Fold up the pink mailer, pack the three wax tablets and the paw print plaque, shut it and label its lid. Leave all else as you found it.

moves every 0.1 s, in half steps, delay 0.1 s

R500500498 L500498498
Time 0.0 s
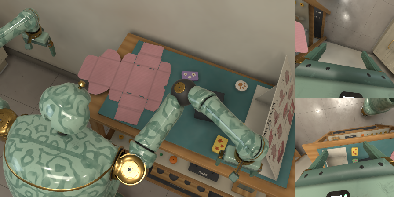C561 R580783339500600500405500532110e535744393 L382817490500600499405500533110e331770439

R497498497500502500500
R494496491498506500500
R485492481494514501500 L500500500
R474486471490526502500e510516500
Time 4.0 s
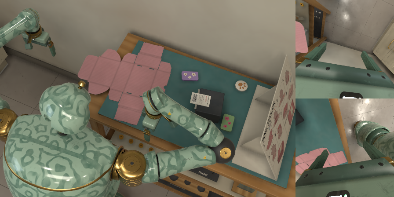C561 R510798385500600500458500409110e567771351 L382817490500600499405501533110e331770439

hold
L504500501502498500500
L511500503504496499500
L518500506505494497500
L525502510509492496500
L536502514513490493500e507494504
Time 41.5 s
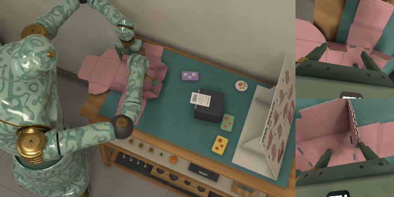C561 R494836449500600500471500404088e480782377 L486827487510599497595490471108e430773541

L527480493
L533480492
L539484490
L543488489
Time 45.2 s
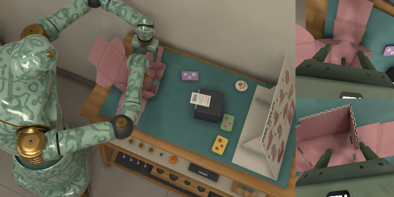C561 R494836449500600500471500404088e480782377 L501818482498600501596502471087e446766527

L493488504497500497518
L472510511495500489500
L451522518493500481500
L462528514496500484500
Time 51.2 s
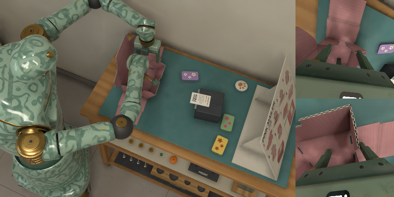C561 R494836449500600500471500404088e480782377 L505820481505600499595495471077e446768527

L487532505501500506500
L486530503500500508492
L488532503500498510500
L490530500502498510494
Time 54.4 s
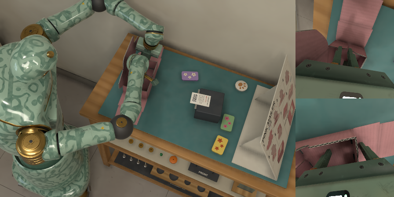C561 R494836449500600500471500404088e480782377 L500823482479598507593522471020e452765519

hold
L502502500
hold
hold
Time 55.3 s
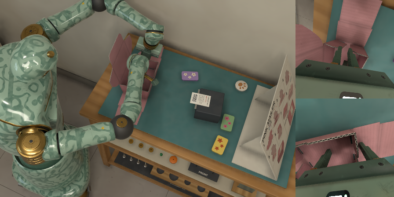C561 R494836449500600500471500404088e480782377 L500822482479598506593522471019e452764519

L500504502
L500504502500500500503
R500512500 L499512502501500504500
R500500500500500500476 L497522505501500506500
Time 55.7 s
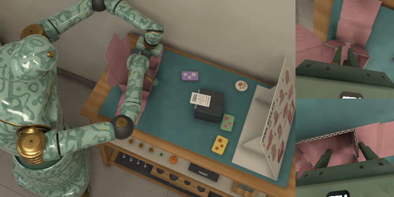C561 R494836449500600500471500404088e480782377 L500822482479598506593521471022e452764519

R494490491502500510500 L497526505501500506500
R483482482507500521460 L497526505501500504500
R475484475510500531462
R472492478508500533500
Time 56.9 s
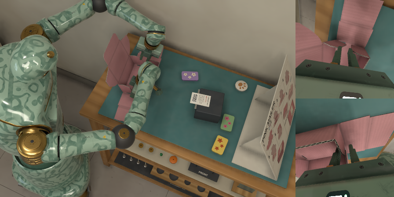C561 R488832443467594510471500404015e481786370 L500822482476597508593525472021e453764518

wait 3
R502502500
R502504500
hold
L499514502
L499500502
L505478503496500491500
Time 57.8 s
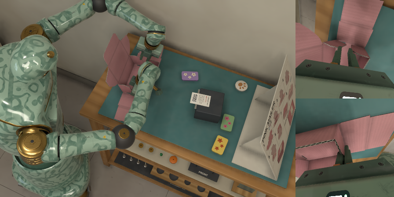C561 R488832443467594510471500404002e481786369 L500822482476597508593525472020e453764518

L511458503493500479500
L511458501495500479500
hold
L502496500
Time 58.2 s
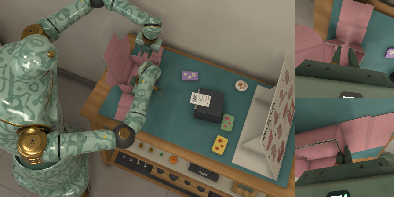C561 R488832443467594510471500404002e481786369 L502816483487599504595514471023e450761522

hold
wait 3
L498500499
hold
hold
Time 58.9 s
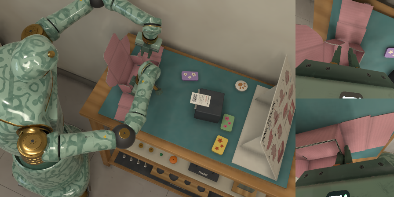C561 R488832443467594510471500404002e481786369 L502816483487599504595514471023e449761522

L494506500495500489540
L489510499492500477540
L489514499494500483540
L495516497499500494532
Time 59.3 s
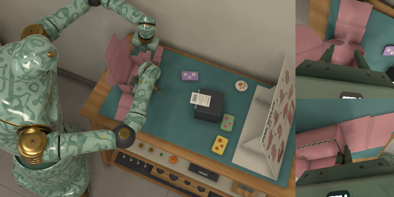C561 R488832443467594510471500404002e481786369 L500817483497600501596504471063e446763526

L500520498
L500524500500500500500
L500522500
R500504500500500500522 L500518500
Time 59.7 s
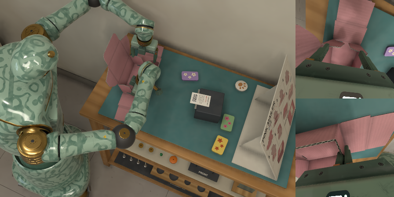C561 R488832443467594510471500404002e481786369 L500820482498600501596503471094e445766528

R500502500
L500518502
hold
hold
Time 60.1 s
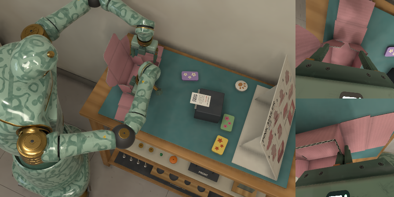C561 R488832443467594510471500404007e481786370 L500821482497600501596503471095e445766528

hold
hold
L502518500
L502520500500500498492
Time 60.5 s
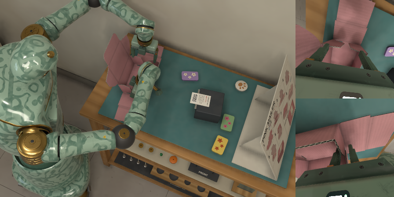C561 R488833443467594510471500404024e481786369 L500821482497600501596503471095e445766528

L504520499
L504522499498500499491
L504522499
L504522499500500498492
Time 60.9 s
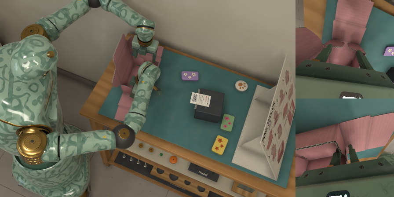C561 R488833443467594510471500404024e481786369 L501821482498600501596502471077e446767527

L504522499499500496500
L502522501499500496496
hold
hold
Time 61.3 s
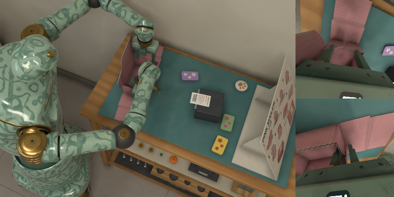C561 R488833443467594510471500404024e481786369 L502821482501600500596499471064e445767528

hold
hold
R502500501
R505502503
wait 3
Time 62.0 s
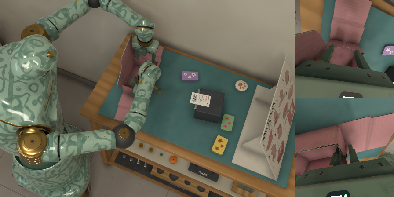C561 R488833443467594510471500404024e481786370 L502821482501600500596499471064e445767528

R500500502500500500476
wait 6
R500502502
hold
hold
L499512502
L498500500
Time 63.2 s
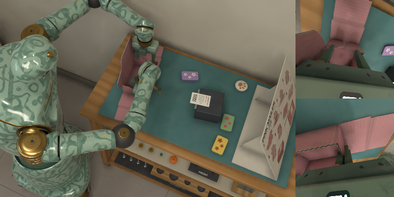C561 R488833443467594510471500404003e481786370 L502821482501600500596499471064e445767528

L499484502500500506481
R500504500 L500464506503500512500
L501462504503500512500
L500478502
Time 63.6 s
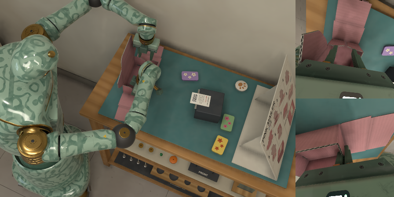C561 R488833444467594510471500404003e481786370 L502817482495600502595505471045e446765526

hold
hold
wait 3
R500494500 L508500531498534500460
R500484498 L513498561498568499460
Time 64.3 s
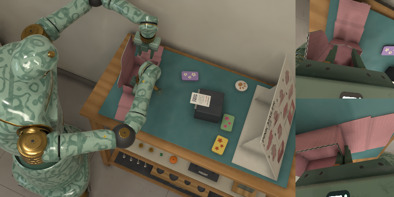C561 R488833444467594510471500404003e481786370 L502815483494600502595506471045e447763525

R500478485500494500500 L505496569495578497470
R499480471500486500500 L489496556495570497500
R501486456500480500500 L474502544497564497500
R500492451500476500500 L464510538499562496500
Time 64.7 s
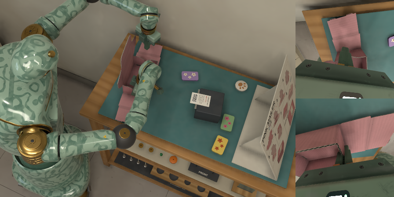C561 R489829441467594509476500403003e482783368 L503815495495600501570504429000e442761530

R501496448500474500500 L453516536499560496500
R502496450500476500500 L449522533499560496500
R502498458499478502500 L448530532500562498500
R502500467498482500500 L455542528500560498500
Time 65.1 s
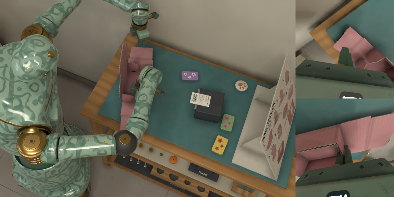C561 R489828430466594503493501400003e483780360 L495818503499600500533501406000e432762539

R501500479500490500500 L472558519500544498500
L488570509500522500500
L498566500500506500500
L500554498
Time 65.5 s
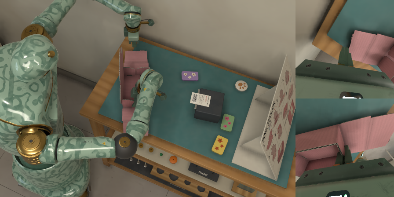C561 R489828426466594500501500400003e483779357 L488830507500600500502500400000e425767543

L500528498
L500510498
hold
hold
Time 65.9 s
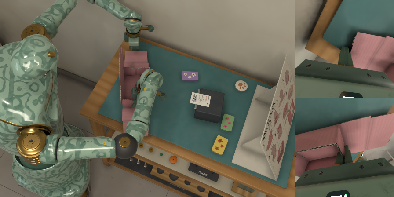C561 R489828426466594500501500400003e483779357 L489837507500600500502500400000e426770543

hold
hold
R498498499 L498496500
hold
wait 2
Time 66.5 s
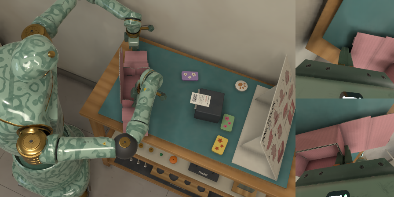C561 R489828426466594500501500400003e483779357 L488837507500600500502500400000e426770543

L499498494
L500498490
L499498488
L500500490
L500500492
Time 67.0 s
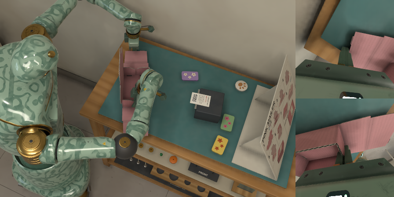C561 R489828426466594500501500400003e483779357 L489837505500600500502500400000e427770543

R498498500 L499498496
L499490496
L497484497
L499478494499500502500
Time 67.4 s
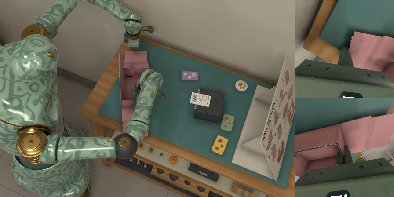C561 R489828426466594499501500400003e483779357 L489836504500600500502500400000e427770542

L499474494
R499500502 L498472492
R498502500 L498470490500502502500
R498508500 L498466482
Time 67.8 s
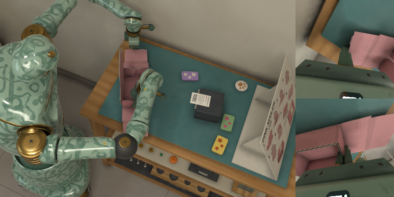C561 R489828426466594499501500400003e483779357 L488832504499600500502500400000e427768542

R498516500 L499462471499500504500
R499522502 L496458460498500509500
R500522502 L494456452499500513500
R500514502 L493452440500500515500
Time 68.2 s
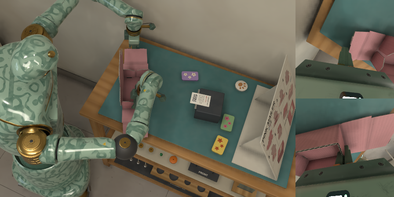C561 R489832425466594499501499400003e483781357 L488824499496600500501500400000e430764540

L493450430498500517524
L493456432487498522500
L494468442478496526540
L494486452469494526532
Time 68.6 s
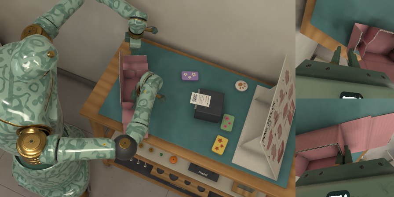C561 R489833425466594500501500400003e483781357 L487814486483599497502497400024e439759533

L495502456467492525533
L495520464468490522500
L496530468470488522519
L495536470474488521500
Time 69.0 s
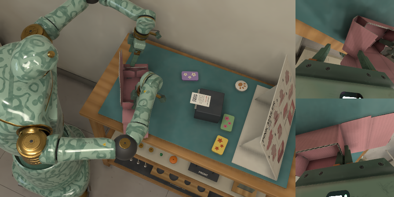C561 R489833426466594500501500400003e483781357 L485814476466591475510477403086e443764530

L497536470478490518484e511532493
L496526466487494514500e512522489
L495514462497496511470
L495504464502500510500
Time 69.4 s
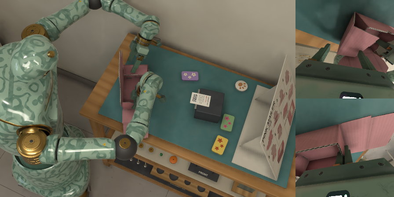C561 R489833426466594500501500400003e483781357 L485821470457580459520464409088e445771528

L499504469504504509487
L500508477517510510500
L500514485530518511494
L500518494535524510500
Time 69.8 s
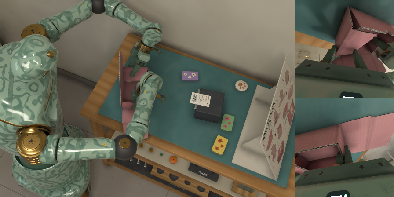C561 R489833426466594500501500400003e483781357 L484822463450579464520470407053e450771522

L500522498535524510497
L500526502530520505500
L500528502523516502500
L497528505516512500500
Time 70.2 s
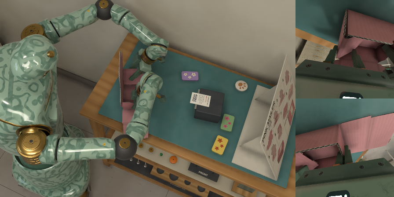C561 R489833425466594500501500400003e483781357 L484826462441581492506494400044e458767509

L496528507512508499500
L497520513508504498500
L498510517504504499497
L499504519502502500500
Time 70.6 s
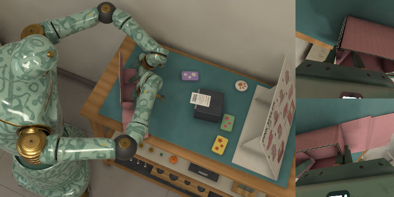C561 R489833425466594500501500400003e483781357 L484831464441581503499503400044e460767505

L498500517
hold
L501498504500500500460
L500498502502500500460
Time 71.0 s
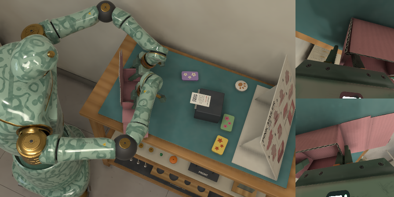C561 R489833426466594500501500400003e483781357 L483832466442581504499504400042e459767507

L499500504502500500490
L498502499504502501495
L500500498502502501486
hold
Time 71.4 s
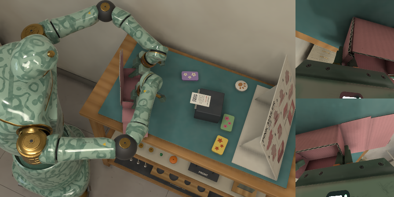C561 R489833426466594500501501400003e483782357 L483832467441581503499504400014e459767507

hold
L498500499498500500500
L497500497496496499500
hold
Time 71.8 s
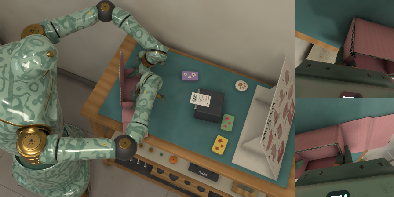C561 R489833426466594500501501400003e483782357 L484831467441581501500502400009e459767508

L501498498498498500500
L501498498
hold
L501498498498498500509
L501500498
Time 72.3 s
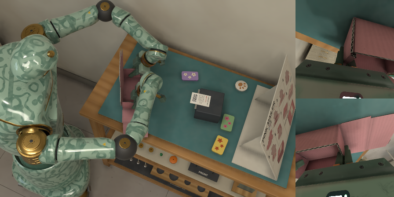C561 R489833426466594500501500400003e483782357 L483832467441581500501501400009e459768508

hold
L501504498
L501506498
L500512498
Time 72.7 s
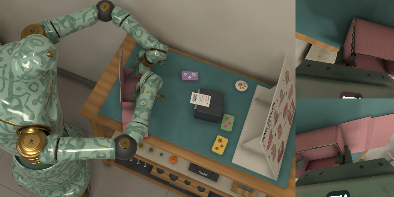C561 R489833426466594500501500400003e483781357 L483832467441581499501500400010e459768508

L500516498
L500518498
L500520498
L500520498
